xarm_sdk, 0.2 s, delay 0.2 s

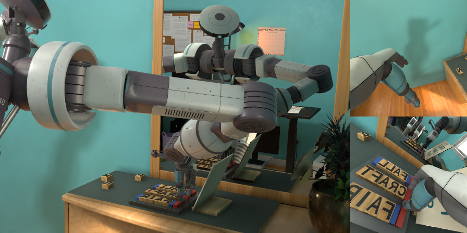R 605 -398 53, 1 0 -100, 98 -21 1, 24, tips 20 28 153, 22 90 155, 9 55 86. L 702 305 484, 0 0 -100, -100 0 0, 119, tips 22 14 152, 30 -130 154, 6 -130 154. Camera -969 -748 649, 95 24 -17, 25 -97 3
right.set_servo_cartesian([604.5, -397.7, 52.5, 179.6, 0.2, 78.0])
right.set_gripper_position(175)
right.move_thumb(20.3, 27.6, 153.2)
right.move_index(21.9, 90.3, 154.7)
right.move_middle(9.0, 54.7, 85.9)
left.set_servo_cartesian([701.9, 304.6, 484.3, 179.9, -0.1, -90.1])
left.set_gripper_position(850)
left.move_thumb(21.6, 13.6, 151.9)
left.move_index(29.9, -129.7, 153.6)
left.move_middle(5.8, -130.2, 154.5)

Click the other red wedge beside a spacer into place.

right.set_servo_cartesian([605.7, -398.7, 57.7, 179.1, 0.3, 77.9])
right.set_gripper_position(61)
right.move_thumb(21.1, 33.1, 152.4)
right.move_index(21.9, 88.3, 154.5)
right.move_middle(9.0, 54.7, 85.7)
left.set_servo_cartesian([702.9, 304.0, 484.0, 179.9, -0.1, -90.0])
